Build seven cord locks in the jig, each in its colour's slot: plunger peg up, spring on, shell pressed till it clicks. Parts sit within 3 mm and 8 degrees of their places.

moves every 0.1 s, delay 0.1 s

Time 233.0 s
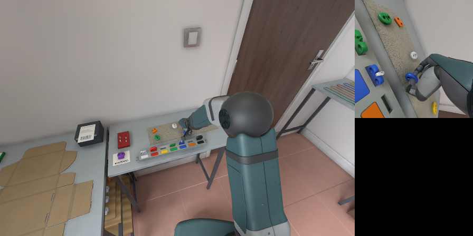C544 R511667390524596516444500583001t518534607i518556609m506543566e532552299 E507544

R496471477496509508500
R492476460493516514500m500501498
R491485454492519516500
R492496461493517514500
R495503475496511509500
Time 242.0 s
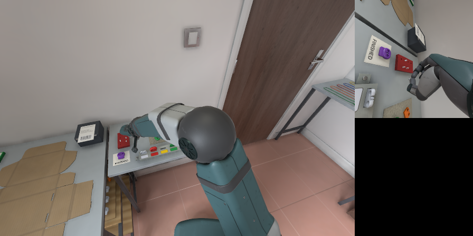C544 R446652364512592538407496537000t517536607i520552608m506544567e515547283 E507544

R550504479502503499500
R536507485
R522509491501501499500
R511509497
R504508500500501500500
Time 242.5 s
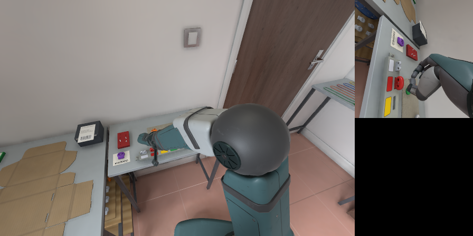C544 R464655355513590541409495540000t517536607i520552608m506544567e522543278 E507544

hold
hold
hold
hold
R483500495500496500500
R468502490500493500500
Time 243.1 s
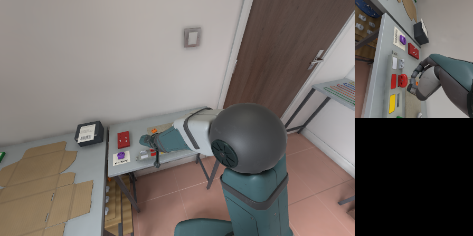C544 R465656355514590541409495541000t517536607i520552608m506544567e522543279 E507544

R470506491500494500500
R482508494500496500500
R492506496
R496502498t501504498i500498499
hold
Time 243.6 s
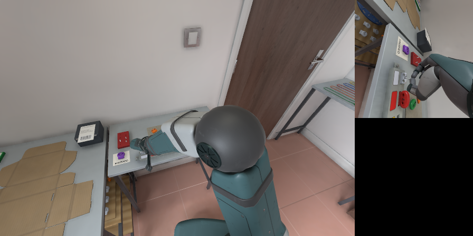C544 R454659352511590542406496533000t517536607i520552608m506544567e516545280 E507544

hold
R500501500
R499503501
R499504503
R499503503
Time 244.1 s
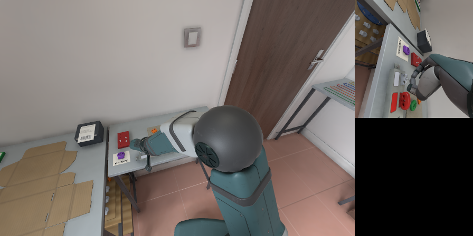C544 R453660352510590542406495533000t518536607i519552608m506544567e516546281 E507544

R500503501
R501503500
R501504499
R500503499
R500502499
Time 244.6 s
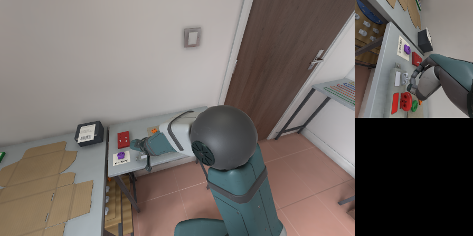C544 R453661353510590542406495533000t518536607i519552608m506544567e515547282 E507544

hold
hold
hold
R500494500
R500490500
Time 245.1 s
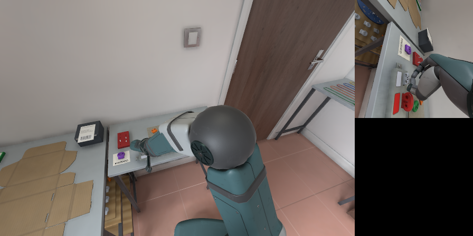C544 R453662352510590542406496533000t518536607i519552608m506544567e515547281 E507544

R500491500
hold
hold
hold
R501501499508493498500
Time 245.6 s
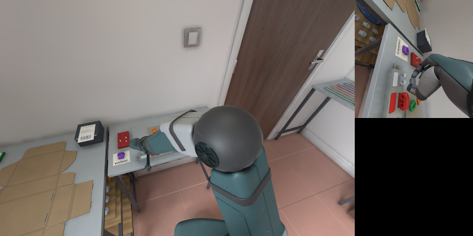C544 R453659353510590542406495533000t518536607i519552608m506544567e516546280 E507544

R501502497517486496500
R501503496522483495500
R500503496522484495500
R500503496522485495500
R500503496521487495500
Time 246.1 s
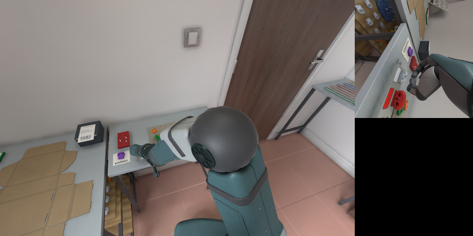C544 R453659352502568573400497505000t518536607i519552608m506544567e514547281 E507544

R501502497514492496500
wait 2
R500500500
hold
R500502500
R500503500
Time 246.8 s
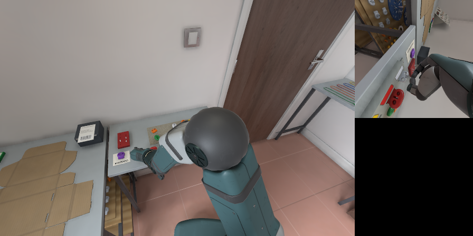C544 R453659352498559581400500498000t518536607i519552608m506544567e512548282 E507544

R499504500
R499503500
R500503500
R500503500
R500502502
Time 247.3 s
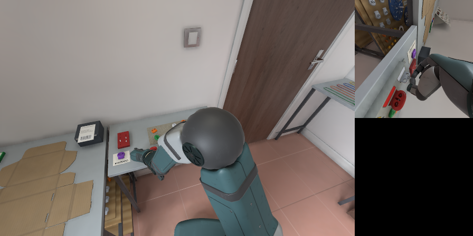C544 R453661352498559581400500498000t518536607i519552608m506544567e511549283 E507544

R499500503
hold
hold
hold
R500501500
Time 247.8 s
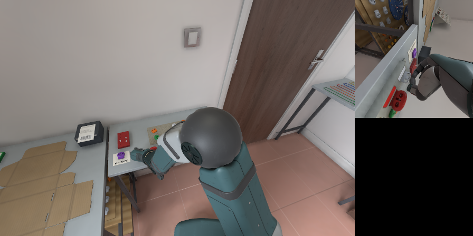C544 R452662352498559581400500498000t518536607i519552608m506544567e511549284 E507544

R500502500
hold
hold
hold
hold
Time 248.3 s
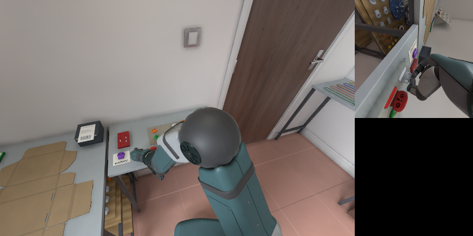C544 R452662352498559581400500498000t518536607i519552608m506544567e511550284 E507544

hold
Ri500498499
R500500500500500501500t500502499i500499500
Rt500499500i500501500
Rt500497500i500502500
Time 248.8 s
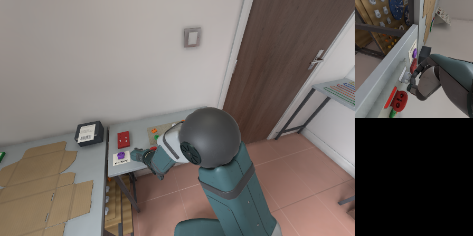C544 R452662352498559581400500498000t518537607i519552608m506544567e510550284 E507544

R501499500500500500500t500495500i500505499
R501493500t499488500i498515500m500500502
R501488502499501500500t498482502i498520500m500499504
R508486510495505500500t497486501i497519500m500500506
R516487521489510500500t499491500m500500505
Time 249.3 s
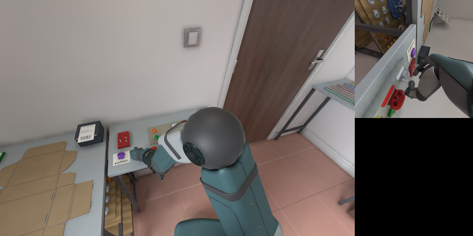C544 R453660353499559580400500498014t517525607i518566608m506544568e512548283 E507544

R526490534482518502500t500497499
R533494543477524504500t500499499m500500502
R538497548475529507500
R539500549475533510500
R540503550476536513500
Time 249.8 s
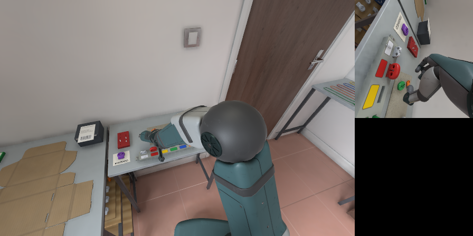C544 R469656372519585548408499539028t516517607i516577608m506543574e521548288 E507544

R541506550478539515500
R541510548482541518500
R538515545486540519500
R531521535491533516500
R522524524495523512500
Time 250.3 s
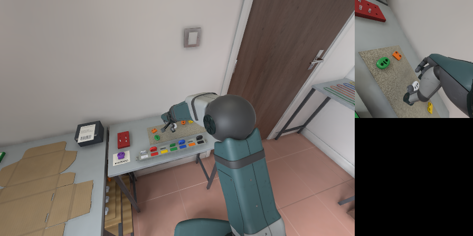C544 R488662394507600503456500590028t516517607i516577608m506544574e525557304 E507544

R512516512498512506500
R505506505500504502500
hold
hold
R502503506500501500500
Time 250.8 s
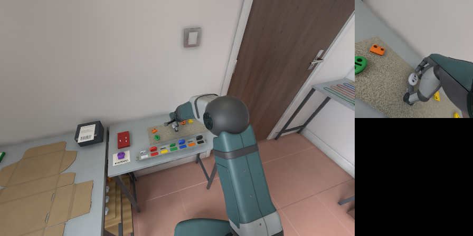C544 R492668399499600499470500596028t516517607i516577608m506544574e525560307 E507544

R504507512
R503511510500501500500
R501512503
R501507500
hold
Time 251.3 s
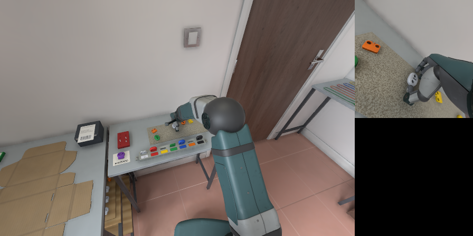C544 R492672402499600499472500596028t516517607i516577608m506544574e525564310 E507544

hold
R500500500
Rt501505500i501495500
hold
Ri501495500
Rt500503500i500495500
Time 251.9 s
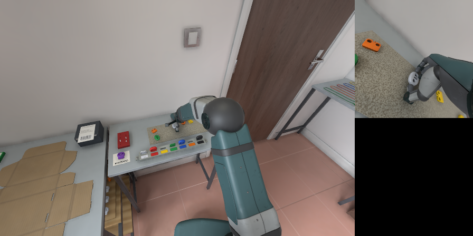C544 R493672402499600499472500596023t516520607i517574608m506544574e525564311 E507544

Rt500498500i500499500
Rt500500499i500498499m500500498
R500500500501498499500m500500497
R497500498504487492500t500503499i500497499m500500497
R495499496507475484500m500500497
R495499496511469480500t500503500m500500497
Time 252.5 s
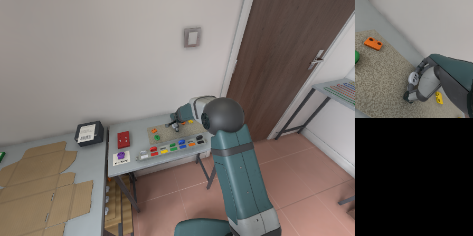C544 R492672402507600504460499592021t516521606i517571607m506544571e524563310 E507544

R495499496514469480500m500500497
R496500496516471481500m500500497
R496500496519472481500
R497501496523475482500
R498501497524479484500
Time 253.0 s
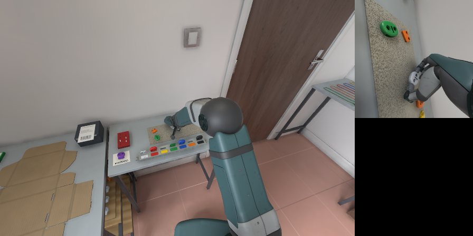C544 R491671402529588538421500561021t516521607i517571607m506544567e523562308 E507544

R499500499516487490500
R500500500
hold
hold
hold
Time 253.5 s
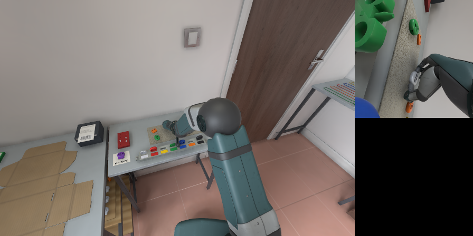C544 R490671402531572562410500544021t516521607i517571607m506544567e522562307 E507544

hold
Rt500501500i500499500
Rt500499500i500501500
Rt499496500i500503500
Rt499495500i500505499
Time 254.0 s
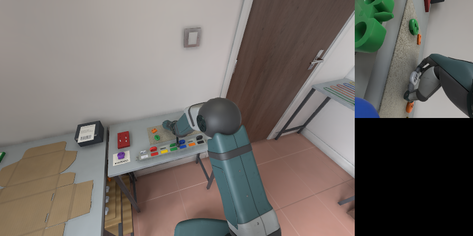C544 R490671402531572562410500544021t516521607i517572608m506544567e522562307 E507544

Ri499504500
Rt500498500m500500503
Rm500500505
Rm500500506
hold
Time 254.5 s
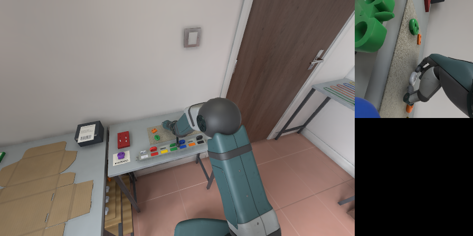C544 R491671402531572562410500544029t515516607i516577608m506543570e522562307 E507544

hold
R500500499499501501500m500500501
Rm500500501
hold
hold
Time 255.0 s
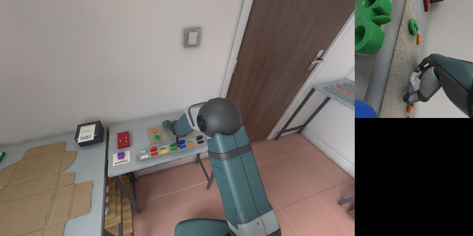C544 R490671402531573561411500545029t516516607i516577608m506543574e522562307 E507544

Rt501505500i501495500
hold
Ri501495500
Rt501503500i501495500
Rt500498500i500499500
Rt500501499i500498499m500500498
R500496500m500500497
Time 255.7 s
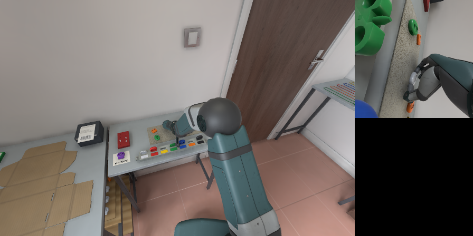C544 R490671402531573561411500545023t516520607i517571608m506544574e522562307 E507544

R500489500t500503499i500497499m500500497
R499486498492505505500t500503499m500500497
R496489495480516513500m500500497
R493494493473525519500m500500497
R493497492474530522500m500500497
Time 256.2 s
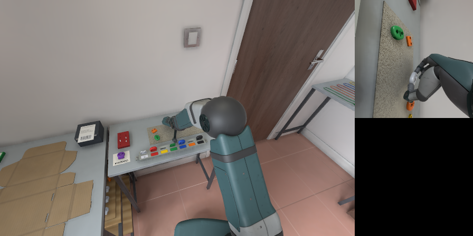C544 R489667400528586542418499558021t516521606i517571607m506544569e523559305 E507544

R493498492478533523500
R494499493482535524500
R495500493486536525500
R495500492490537527500
R495500491494536529500
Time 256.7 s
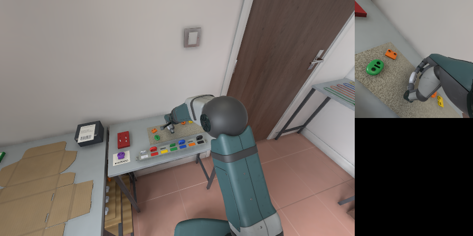C544 R485667394497600500468500595021t517522606i517571607m506544567e523558305 E507544

R494501491497535530500
R493502491500532532500
R493503490505529534500
R494505490507523531500
R495510493506515524500
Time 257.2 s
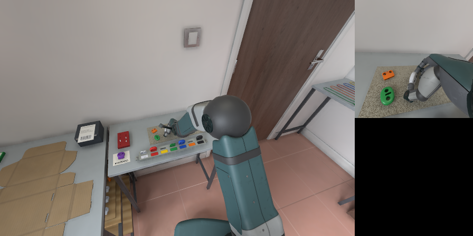C544 R479667389442579519530499595021t517522606i517571608m506544567e523557303 E507544

R496510496504508515500
hold
R500501499
hold
hold
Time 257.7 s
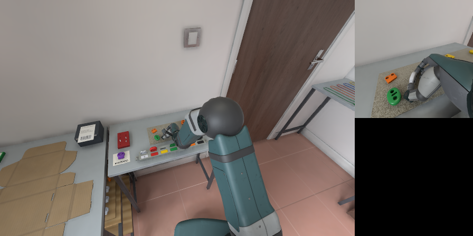C544 R478669388433570526537500593020t517522606i517572607m506544567e522559305 E507544

R500501500500500500500t500501500i501498500
Rt499500500i500499500
Rt500498500i500502500
Rt498496500i499504500
Rt498494501i499506500m500500502
Rt499495501m500500504
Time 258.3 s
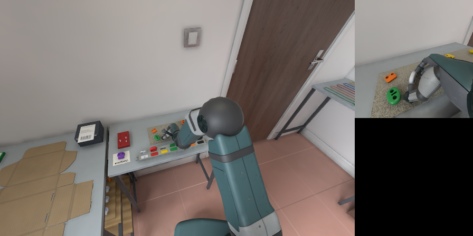C544 R478670388433570526537501593025t516519606i516574608m506544567e522560305 E507544

R500499500t501498501m500500506
Rt501500500
R499498500498495492500m500500503
R499494501494487479500m500500502
R499491502493479470500
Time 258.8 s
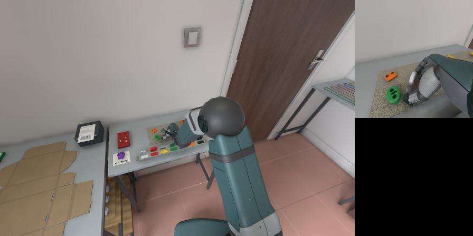C544 R478670388438576521532500595030t516516607i516578608m506543573e522559305 E507544

R499493502494474468500
R498496501497471470500
R498497501501468472500
R499498501505466473500
R499498501507465475500
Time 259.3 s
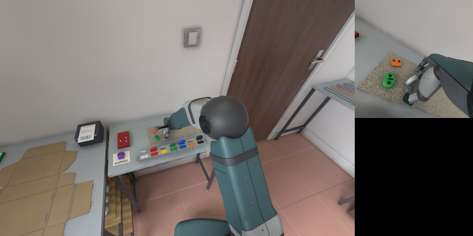C544 R479668388489599498474499597029t516516607i516578608m506543574e522557302 E507544

R498499500506473481500
R498499499504486491500
hold
R500500500500500500500
hold
